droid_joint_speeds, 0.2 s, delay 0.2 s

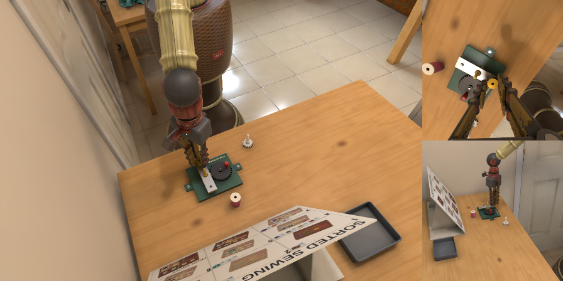R joints 35 45 21 66 1 48 -143, 621 -409 61, 0 1 -100, -96 -29 0, 24. Torso joints 250. Camera 1016 -604 714, -52 32 -79, 62 78 -9

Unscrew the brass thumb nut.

[0.00, 0.00, 0.01, 0.01, 0.01, -0.01, -0.14, 0.70, 0.000]
